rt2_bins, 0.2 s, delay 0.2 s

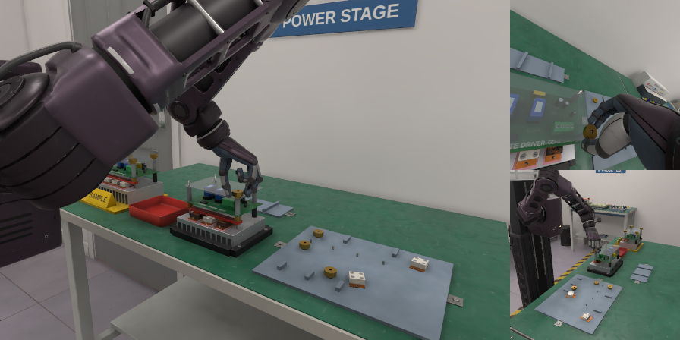R 444 -90 123, 0 0 -100, 81 -59 0, 24, tips 13 21 105, 20 57 105, 6 57 105, -8 34 55, -18 33 49. Base. Camera -59 -476 324, 80 55 -24, 57 -82 2

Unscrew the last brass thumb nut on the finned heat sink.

0 128 127 128 128 129 131 246 129 131 127 127 127 127 128 127 127 128 128 127 128 128 128 128 128 128
